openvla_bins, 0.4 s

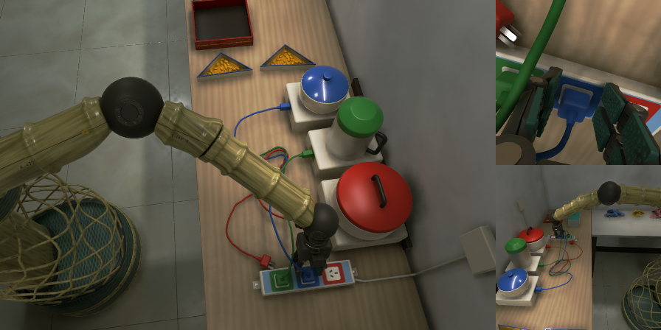R 169 286 1001, 0 67 74, 99 -9 8, 48. Camera 1092, 1 -43 -90

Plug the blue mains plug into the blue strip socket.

126 107 117 128 128 128 109
